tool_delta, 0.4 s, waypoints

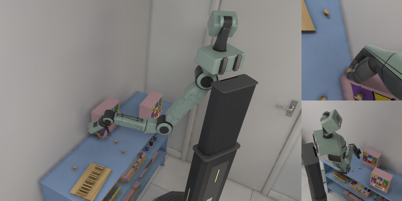R -258 1283 1393, 15 88 45, -98 18 -2, 5, tips 19 38 149, 21 71 150, 8 54 76, -14 52 67. Base. Camera 1375, 4 57 82, 100 -8 0

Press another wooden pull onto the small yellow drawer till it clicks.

R487471495505467461495t502508498i501493498m500500500r500500500
